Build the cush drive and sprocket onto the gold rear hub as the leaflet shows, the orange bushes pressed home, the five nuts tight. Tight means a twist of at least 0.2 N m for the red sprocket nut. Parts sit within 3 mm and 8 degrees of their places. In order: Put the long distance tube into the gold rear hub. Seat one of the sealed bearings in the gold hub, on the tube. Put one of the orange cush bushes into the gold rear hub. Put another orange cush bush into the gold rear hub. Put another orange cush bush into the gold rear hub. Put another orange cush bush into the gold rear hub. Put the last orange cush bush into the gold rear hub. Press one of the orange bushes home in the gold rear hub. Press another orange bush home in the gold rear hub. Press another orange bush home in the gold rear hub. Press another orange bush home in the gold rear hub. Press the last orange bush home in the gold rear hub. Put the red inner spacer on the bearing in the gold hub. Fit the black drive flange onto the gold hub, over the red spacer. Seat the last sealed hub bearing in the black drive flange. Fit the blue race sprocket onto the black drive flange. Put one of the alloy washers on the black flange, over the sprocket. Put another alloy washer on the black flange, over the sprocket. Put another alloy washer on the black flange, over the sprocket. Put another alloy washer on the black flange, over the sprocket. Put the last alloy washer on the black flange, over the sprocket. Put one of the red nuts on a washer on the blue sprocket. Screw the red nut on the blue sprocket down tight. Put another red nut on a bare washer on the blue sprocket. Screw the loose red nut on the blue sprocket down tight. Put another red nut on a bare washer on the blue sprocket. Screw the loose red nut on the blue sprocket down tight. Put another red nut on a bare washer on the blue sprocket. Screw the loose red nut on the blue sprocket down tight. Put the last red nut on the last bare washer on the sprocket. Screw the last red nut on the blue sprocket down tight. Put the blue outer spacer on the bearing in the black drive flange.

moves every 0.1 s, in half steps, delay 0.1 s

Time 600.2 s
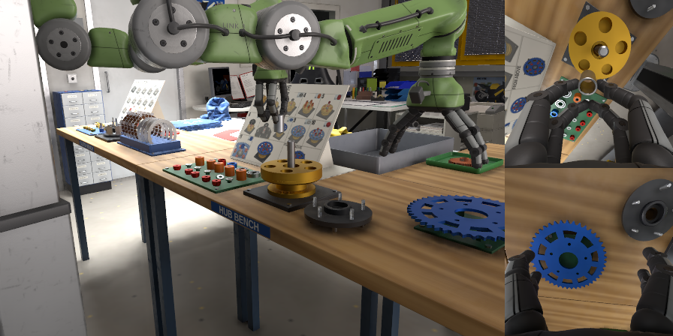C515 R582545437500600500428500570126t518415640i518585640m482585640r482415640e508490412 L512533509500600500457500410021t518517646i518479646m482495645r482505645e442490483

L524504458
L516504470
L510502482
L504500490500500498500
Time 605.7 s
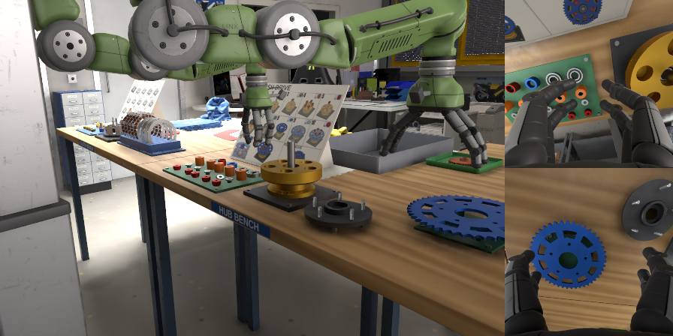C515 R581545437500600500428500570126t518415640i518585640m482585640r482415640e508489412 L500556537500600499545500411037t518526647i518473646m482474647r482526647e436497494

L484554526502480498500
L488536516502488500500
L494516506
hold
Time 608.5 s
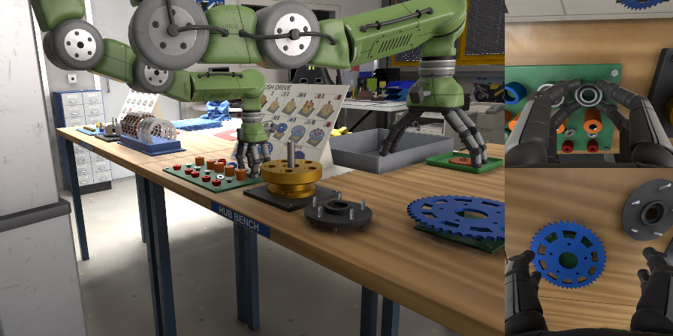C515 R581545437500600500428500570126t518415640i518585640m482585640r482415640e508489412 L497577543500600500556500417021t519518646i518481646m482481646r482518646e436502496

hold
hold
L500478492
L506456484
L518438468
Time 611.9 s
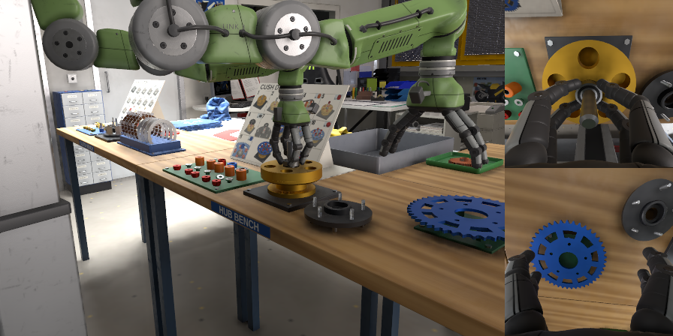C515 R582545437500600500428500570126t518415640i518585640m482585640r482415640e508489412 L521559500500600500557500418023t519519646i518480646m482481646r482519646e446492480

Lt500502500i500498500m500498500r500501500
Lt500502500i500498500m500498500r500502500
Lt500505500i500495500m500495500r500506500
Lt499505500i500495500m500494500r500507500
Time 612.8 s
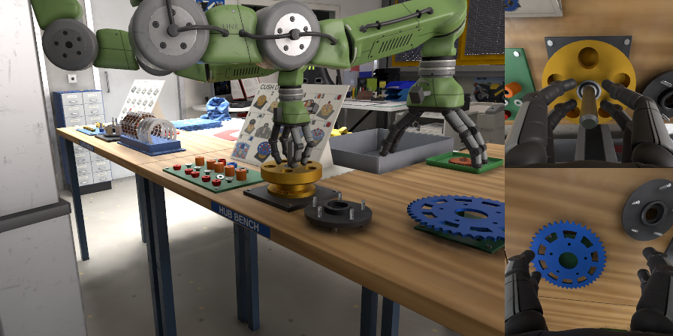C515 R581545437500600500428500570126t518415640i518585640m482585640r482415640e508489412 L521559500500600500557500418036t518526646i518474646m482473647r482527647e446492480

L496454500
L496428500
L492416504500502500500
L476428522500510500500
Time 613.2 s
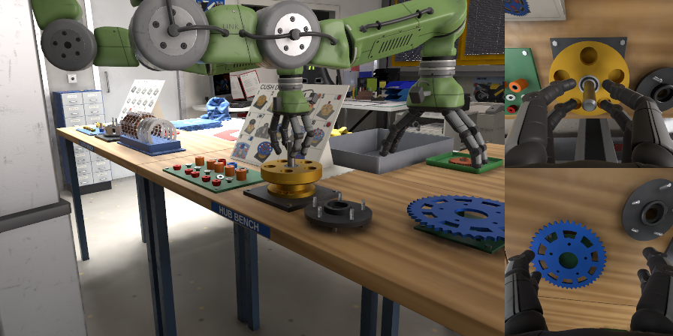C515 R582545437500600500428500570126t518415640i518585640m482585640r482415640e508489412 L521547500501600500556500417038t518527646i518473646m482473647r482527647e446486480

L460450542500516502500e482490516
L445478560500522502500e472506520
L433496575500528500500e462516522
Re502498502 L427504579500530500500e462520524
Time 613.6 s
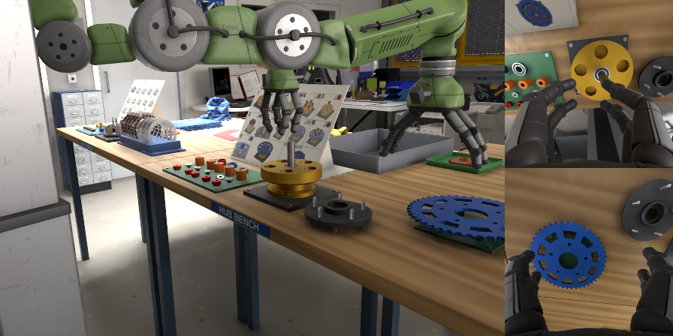C515 R582545437500600500428500570126t518415640i518585640m482585640r482415640e508490412 L512539510501600500545500411038t518527646i518473646m482473647r482527647e439487483

L427506579500530502500
L429508579500528502500
L429508579500528500500
L429506579500530500500
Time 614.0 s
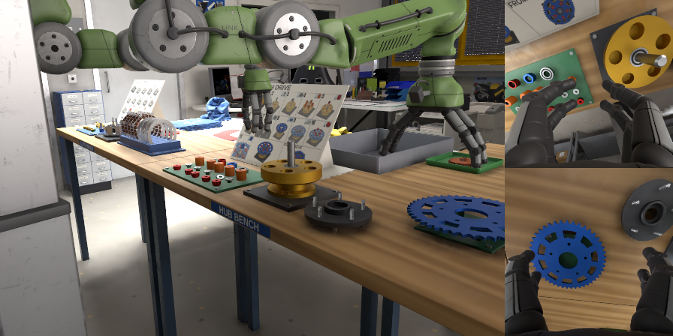C515 R581545437500600500428500570126t518415640i518585640m482585640r482415640e508489412 L497540528501600500524499403038t518527646i518473646m482473647r482527647e431490488

L429506579502530502500
L429508577502528500500
L429508577500530500500
L429506579500530500500
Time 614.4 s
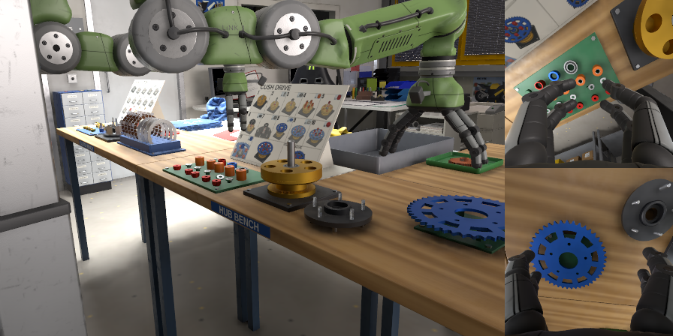C515 R581545437500600500428500570126t518415640i518585640m482585640r482415640e508489412 L482542545501600499502499400038t518527646i518473646m482473647r482527647e426493494

L429506579502528502500
L429508579502530502500
L431508577502530500500
L433512575502528500500
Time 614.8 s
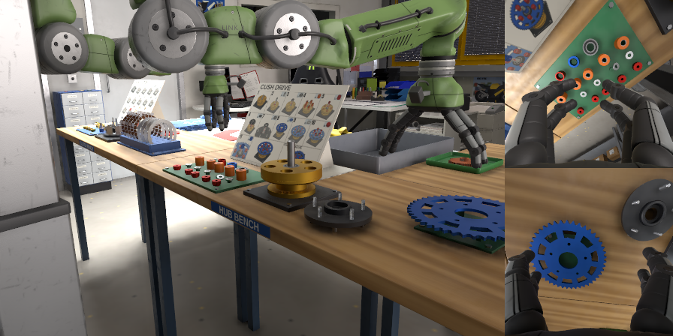C515 R581545437500600500428500570126t518415640i518585640m482585640r482415640e508489412 L468544563500600499480499402038t518527646i518473646m482473647r482527647e422494502

L437522569502526500500
L443538561502524500500
L450552552502520500500
L460560542502516500500
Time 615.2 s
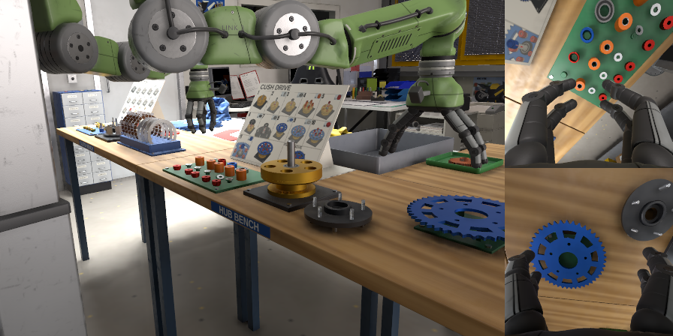C515 R581545437500600500428500570126t518415640i518585640m482585640r482415640e508489412 L455551577501600499462500408038t518527646i518473646m482473647r482527647e419497510

L468562532502514500500
L478550522502510500500
L486534514502506500500
L494516504
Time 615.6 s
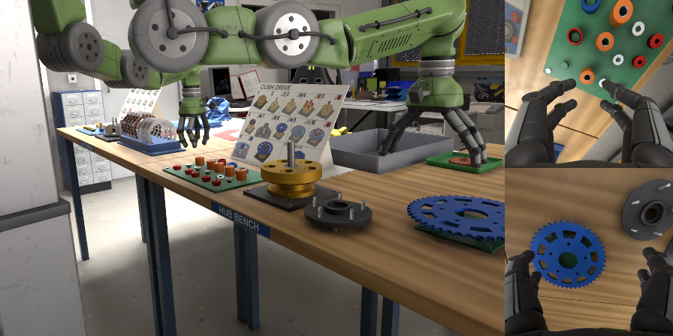C515 R581545437500600500428500570126t518415640i518585640m482585640r482415640e508489412 L449563584500600499453499411038t518527646i518473646m482473647r482527647e418500514

L498504500
hold
hold
hold
hold
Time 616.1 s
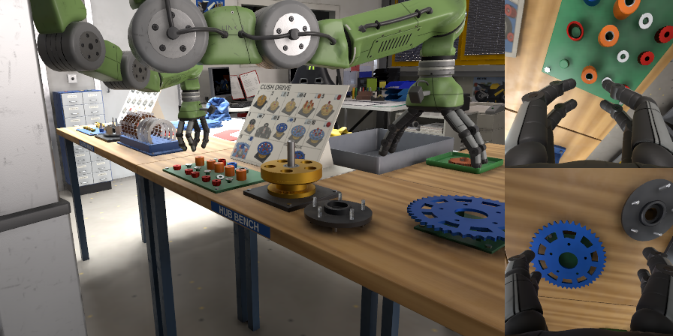C515 R581545437500600500428500570126t518415640i518585640m482585640r482415640e508489412 L448564585500600500453500412038t518527646i518473646m482473647r482527647e418501514

L500500496
L502500496
hold
hold
L498498498
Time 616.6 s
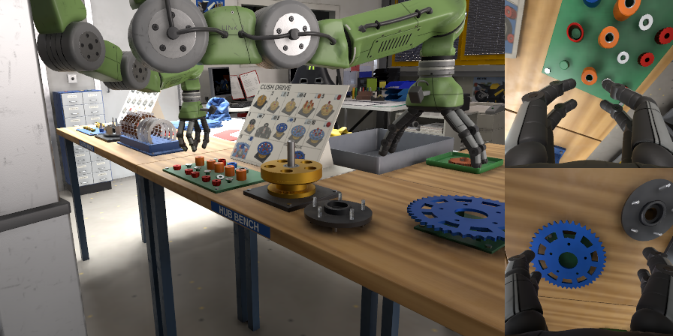C515 R581545437500600500428500570126t518415640i518585640m482585640r482415640e508489412 L449564585500600500453500412038t518527646i518473646m482473647r482527647e418501514

L498500498
L498510498
L498522498
L498532498
L498538498
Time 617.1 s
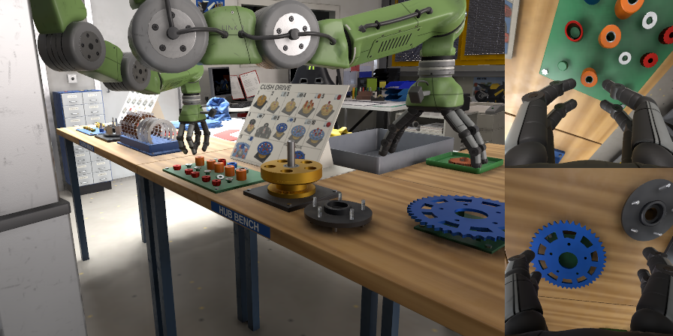C515 R581545437500600500428500570126t518415640i518585640m482585640r482415640e508489412 L449569585500600500453500412038t518527646i518473646m482473647r482527647e418502514

L498532500
L498520500
L498508498
hold
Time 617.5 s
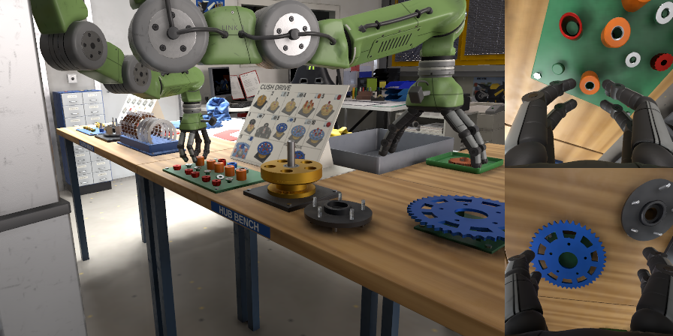C515 R581545437500600500428500570126t518415640i518585640m482585640r482415640e508489412 L449574585500600500453500412038t518527646i518473646m482473647r482527647e418503514

hold
Lt500498500i500502500m500503500r500497500
Lt500496500i500504500m500505500r500495500
Lt500496500m500505500r500495500
Lt500496500i500504500m500505500r500495500
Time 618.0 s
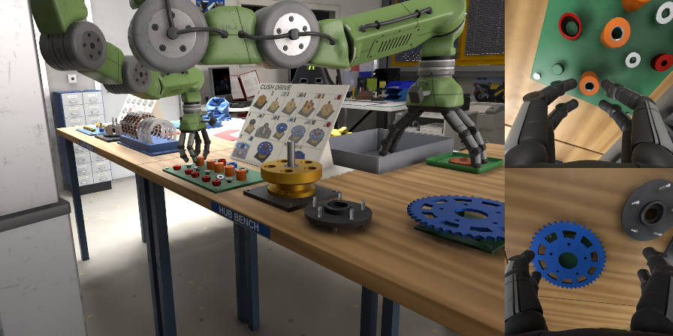C515 R581545437500600500428500570126t518415640i518585640m482585640r482415640e508489412 L449574585500600500453500412032t518524646i518476646m482477647r482523647e418503514

Lt500496500i500504500m500505500r500495500
Lt500496500i500504500m500505500r500495500
Lt500501500i500499500m500505500r500495500
Li500499500m500505500r500495500
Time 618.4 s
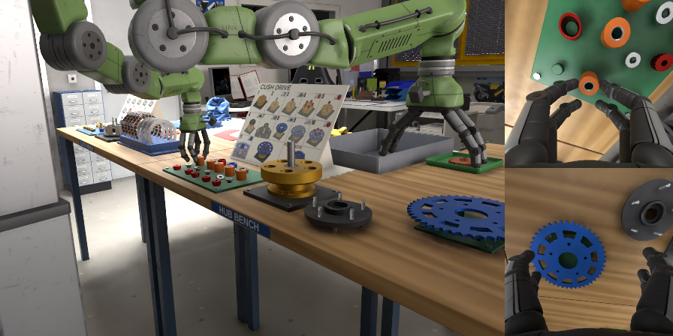C515 R581545437500600500428500570126t518415640i518585640m482585640r482415640e508489412 L449574585500600500453500412028t518521647i518478647m482483647r482517647e418503514

Lm500505500r500495500
Lm500505500r500495500
Lm500505500r500495500
Lm500505500r500495500
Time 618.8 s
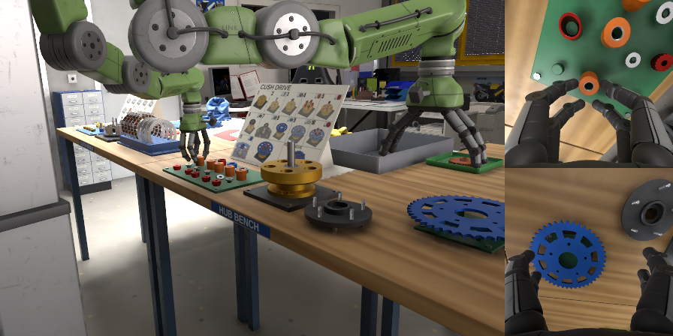C515 R581545437500600500428500570126t518415640i518585640m482585640r482415640e508489412 L449574585500600500453500412030t518523646i518477647m482488647r482512647e418503514

Lm500505500r500495500
Lm500505500r500495500
Li500501500m500501500r500499500
Lt500495499i500508498m500507497r500493497
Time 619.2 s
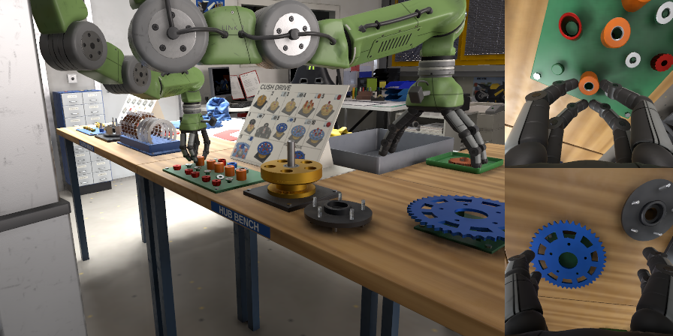C515 R581545437500600500428500570126t518415640i518585640m482585640r482415640e508489412 L449574585500600500453500412027t518522646i518479646m482493646r482506646e418503514

Lt500498500i500502500m500503499r500497499
Lt500501500m500501500r500499500
Lt500496499i500506498m500507497r500493497
Lt500491497i500513496m500513494r500487494
Lt500488496i500516494m500517491r500483491
hold
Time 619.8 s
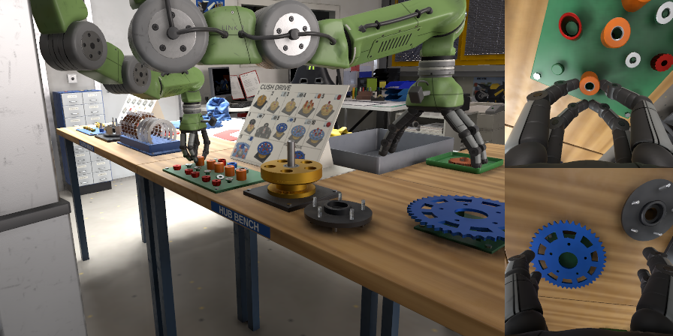C515 R581545437500600500428500570126t518415640i518585640m482585640r482415640e508489412 L449574585500600500453500412025t518521646i518480646m482494646r482506646e418503514

Li500516495
Lm500516492r500484492
hold
L500496498t500489496
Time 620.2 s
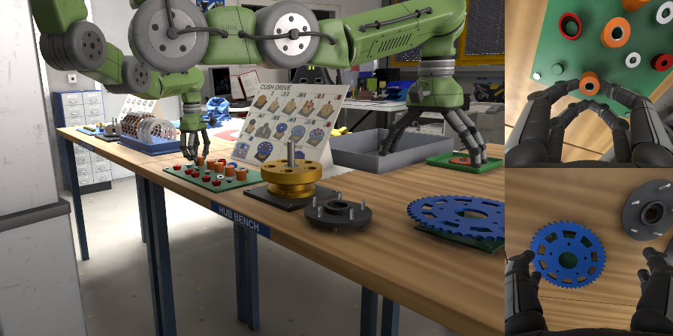C515 R581545437500600500428500570126t518415640i518585640m482585640r482415640e508489412 L449574585500600500453500412025t518521646i518480646m482495646r482505646e418503514

L502478494
L506458486500498500500
L522448462500490500500
L539450436500484500500
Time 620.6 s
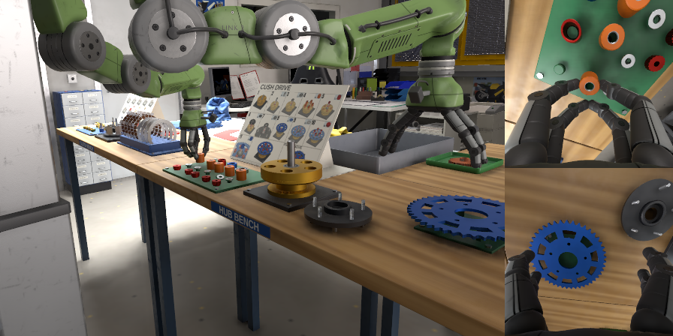C515 R581545437500600500428500570126t518415640i518585640m482585640r482415640e508489412 L450568583500600500454500411025t518521646i518480646m482495646r482505646e418502511

L551460420500482500500
L557472411498480500500
L559478409498478500500
L557478409498478500500
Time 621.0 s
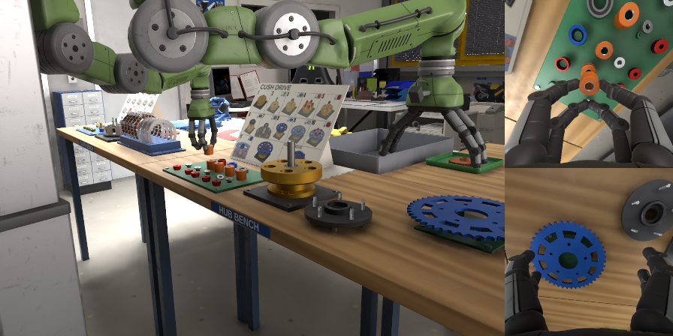C515 R581545437500600500428500570126t518415640i518585640m482585640r482415640e508489412 L461560565500600500467501406025t518521646i518480646m482495646r482505646e419502499

L557480409498478500500
L557480409498478500500
L557480409498478500500
L557478409498480498500
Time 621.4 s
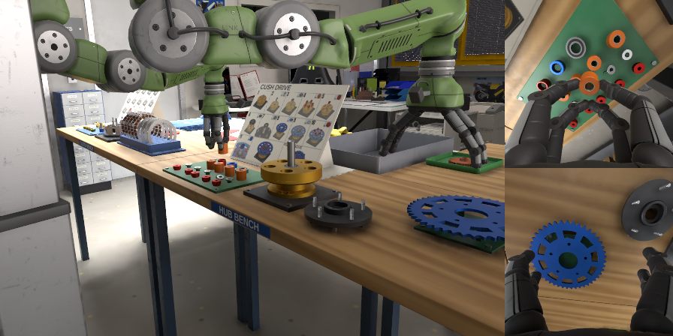C515 R581545437500600500428500570126t518415640i518585640m482585640r482415640e508489412 L474556546500600501483501401025t518521646i518480646m482495646r482505646e420500489

L559478409498480498500
L559478409498478500500
L557480409500478500500
L555480410500478500500
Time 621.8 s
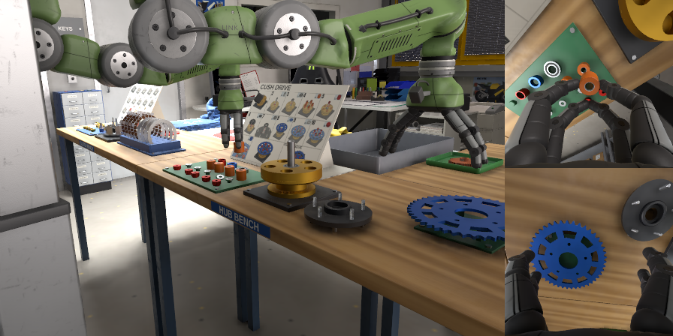C515 R581545437500600500428500570126t518415640i518585640m482585640r482415640e508489412 L487551527500600501499501400025t518521646i518480646m482495646r482505646e423496482

L557482409498478498500
L557484411498480498500
L555494414498480498500
L553504418498480498500
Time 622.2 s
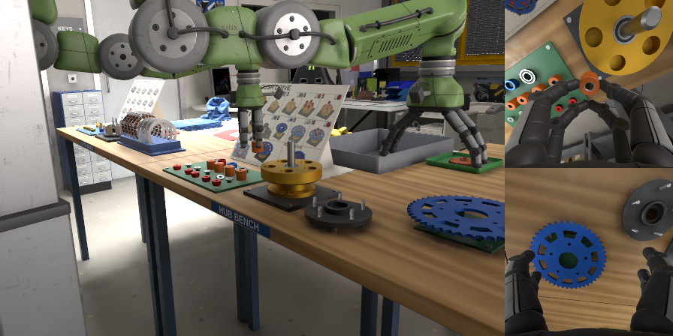C515 R581545437500600500428500570126t518415640i518585640m482585640r482415640e508489412 L499548507500600501514501401024t518521646i518480646m482495646r482505646e428492478

L545514426498482500500
L539518436500484500500
L532518446500488498500
L526514458500490498500
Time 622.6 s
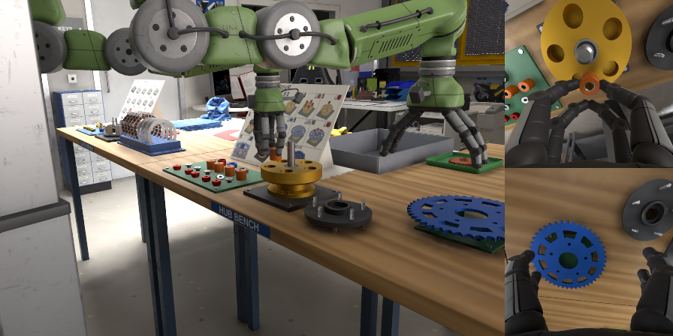C515 R582545437500600500428500570126t518415640i518585640m482585640r482415640e508489412 L509552491499600501527501404024t518521646i518480646m482495646r482505646e434491474

L516510470498492498500
L510506480
L504502490500498498500
hold
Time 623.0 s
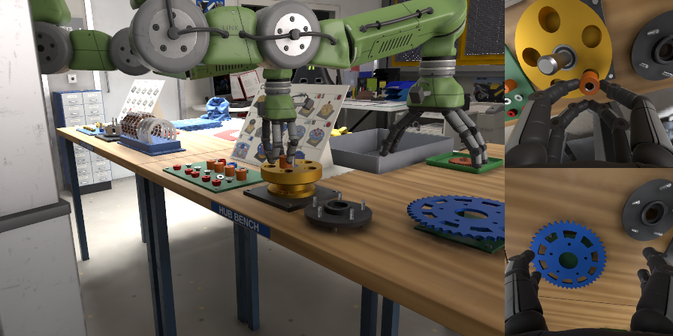C515 R581545437500600500428500570126t518415640i518585640m482585640r482415640e508489412 L513554485500600500532500405024t518521646i518480646m482495646r482505646e436491473

hold
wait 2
L496498502
L494498502
hold
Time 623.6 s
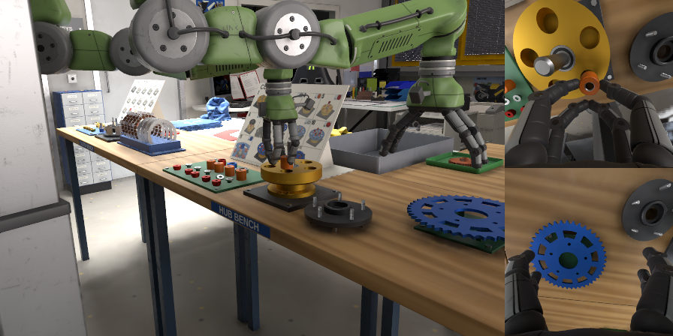C515 R582545437500600500428500570126t518415640i518585640m482585640r482415640e508489412 L513554486500600500532500405024t518521646i518480646m482495646r482505646e436491473

hold
hold
L498506500
L498514502
L500514502
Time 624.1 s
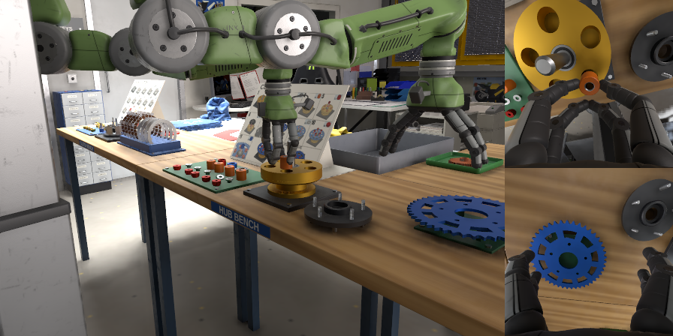C515 R581545437500600500428500570126t518415640i518585640m482585640r482415640e508489412 L513555486500600500532500405024t518521646i518480646m482495646r482505646e436492473

L500510500
L496506500
L494504500
L492504498
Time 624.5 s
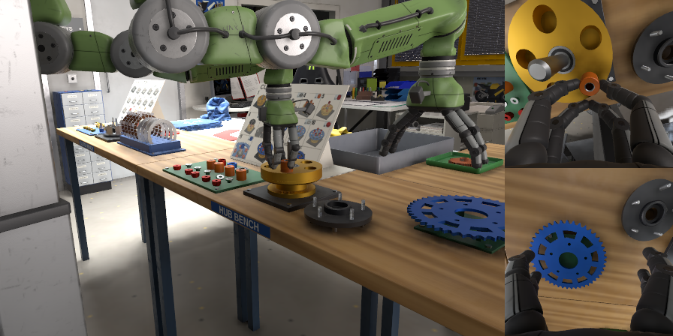C515 R581545437500600500428500570126t518415640i518585640m482585640r482415640e508489412 L513557486501600500532500405024t518521646i518480646m482495646r482505646e436493473

L490504498
L494502500
L498504500
L498504500
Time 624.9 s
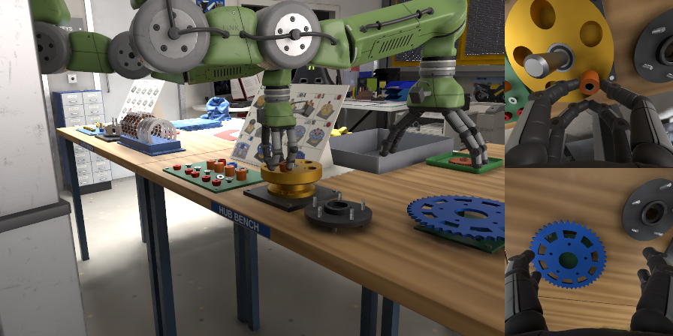C515 R582545437500600500428500570126t518415640i518585640m482585640r482415640e508489412 L513558486501600500532500405024t518521646i518480646m482495646r482505646e436493473

L498502500
hold
hold
Lt500492498i500512496m500512495r500488495
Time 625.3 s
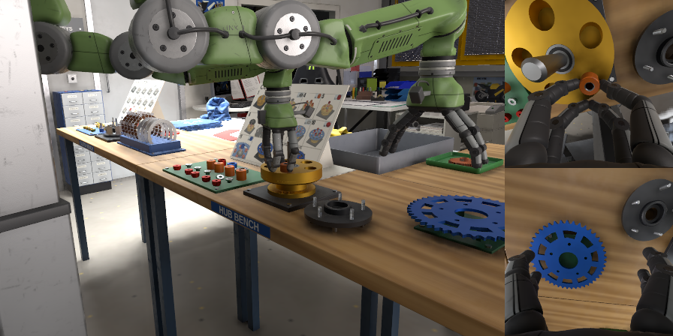C515 R581545437500600500428500570126t518415640i518585640m482585640r482415640e508489412 L513559486501600500532500405024t518521646i518480646m482495646r482505646e436493473

Lt500497499i500504499m500504498r500496498
Lt500501500i500499500m500499500r500501500
Lt500501500m500499500r500501500
Lt500502500i500498500m500498500r500502500
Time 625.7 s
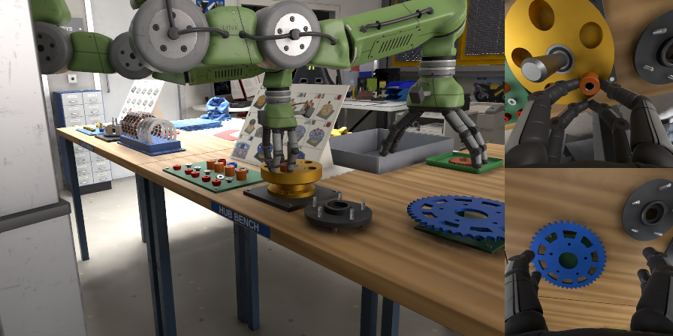C515 R582545437500600500428500570126t518415640i518585640m482585640r482415640e508489412 L513559486500600500532500405027t518522646i518479647m482493646r482507646e436493473

Lt500502500i500498500m500498500r500502500
Lt500506500i500495500m500493500r500507500
Lt500508500i500493500m500485500r500515500
Lt500505500i500495500m500483500r500517500
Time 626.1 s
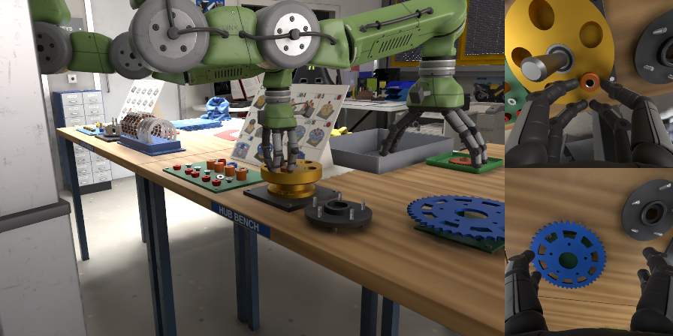C515 R581545437500600500428500570126t518415640i518585640m482585640r482415640e508489412 L513559486500600500532500405035t518526646i518475647m482489646r482511646e436493473

Lt500501500i500499500r500514500
L498496502t500497500m500492500
L496480504500502500500
L490462510500504500500
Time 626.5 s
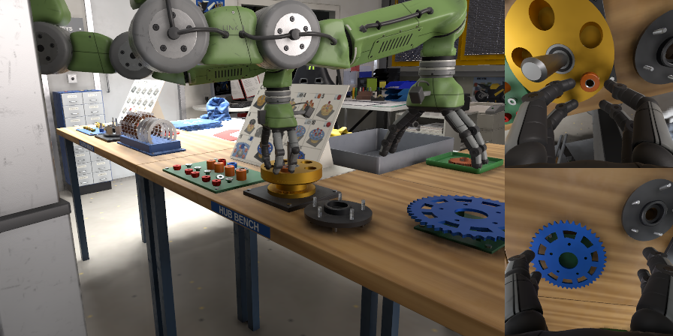C515 R581545437500600500428500570126t518415640i518585640m482585640r482415640e508489412 L513558486500600500532500405040t518528646i518473647m482474646r482526646e436493473

L476458530500512500500
L462466554500522500500
L451482574500530500500
L445494584500534500500
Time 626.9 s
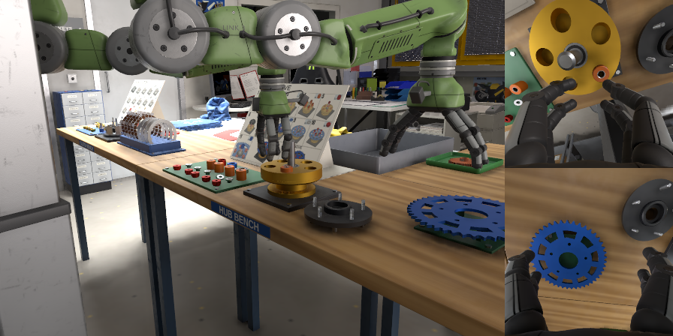C515 R582545437500600500428500570126t518415640i518585640m482585640r482415640e508489412 L508550494501600500520500402038t518527646i518473647m482473646r482527646e431491476

L443502589500536502500
L445502588500536502500
Re502498502 L445502586500536500500e482518524
L443502587502536500500
